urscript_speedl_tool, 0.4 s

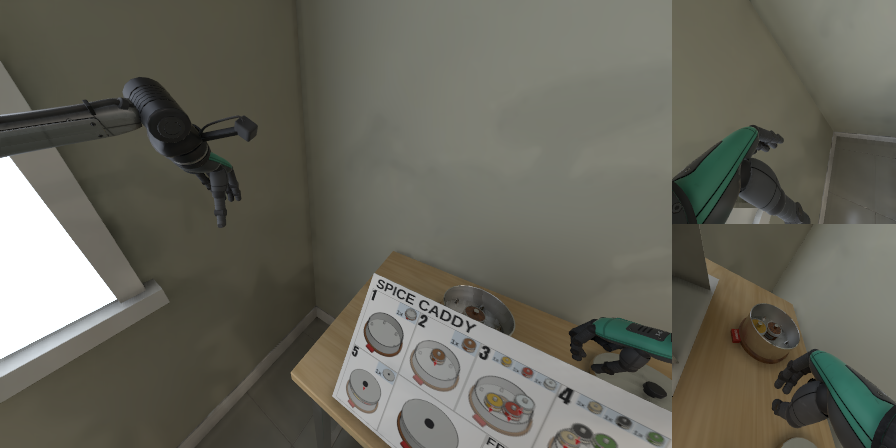R 526 482 246, -1 100 3, -41 -4 91, 13, tips 15 33 125, 24 61 125, 7 61 125, -9 40 66, -22 39 59. L -229 223 427, 0 100 0, 15 0 -99, 96, tips 15 12 123, 21 -106 124, 4 -106 125, -13 -107 122, -28 -104 102. Base. Camera 1461, 0 53 85, 100 0 0

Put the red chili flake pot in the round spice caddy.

speedl(in_tool([-0.066, -0.175, 0.003, -0.01, -0.02, 0.67]), a=5) # right
rq_move(220) # right
set_thumb([0.000, 0.000, 0.000]) # right
set_index([0.000, 0.000, 0.000]) # right
set_middle([0.000, 0.000, 0.000]) # right
set_ring([0.000, 0.000, 0.000]) # right
set_little([0.000, 0.000, 0.000]) # right
speedl(in_tool([0.000, 0.000, 0.000, 0.00, 0.00, 0.00]), a=5) # left
rq_move(0) # left
set_thumb([0.000, 0.000, 0.000]) # left
set_index([0.000, 0.000, 0.000]) # left
set_middle([0.000, 0.000, 0.000]) # left
set_ring([0.000, 0.000, 0.000]) # left
set_little([0.000, 0.000, 0.000]) # left
set_base([0.000, 0.000, 0.000])
